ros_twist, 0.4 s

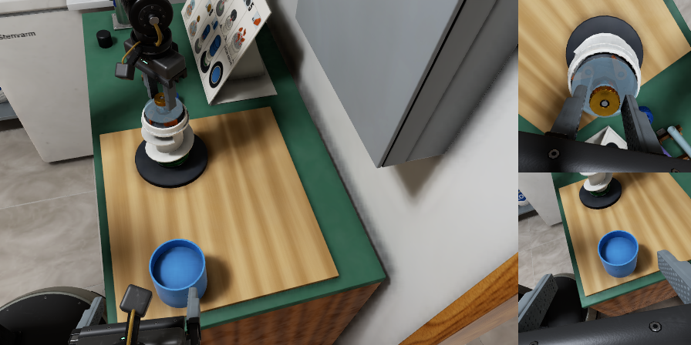R 453 -133 280, 2 76 -65, 100 0 3, 110. L 464 306 215, 0 0 -100, -71 71 0, 39. Camera 541 -329 837, 12 57 -81, 99 -12 6

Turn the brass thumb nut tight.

right_twist: {linear: {x: 0.000, y: 0.000, z: 0.000}, angular: {x: 0.00, y: 0.00, z: 0.00}}
right_gripper: {position: 0.110}
left_twist: {linear: {x: 0.000, y: 0.001, z: 0.000}, angular: {x: 0.00, y: 0.00, z: 1.87}}
left_gripper: {position: 0.039}
